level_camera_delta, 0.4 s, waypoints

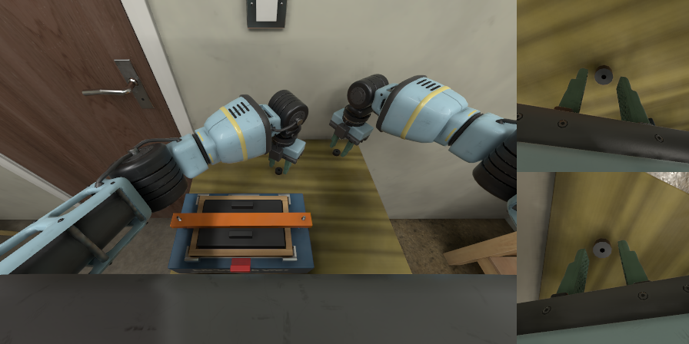R 274 482 444, 0 100 0, 56 0 -83, 40. L 65 480 365, 0 100 0, 83 0 -55, 39. Base. Head 0 54. Camera 514, 0 81 58, 100 0 0

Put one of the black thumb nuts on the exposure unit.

R499517500501500499500 L501520500500500500500 B499500500
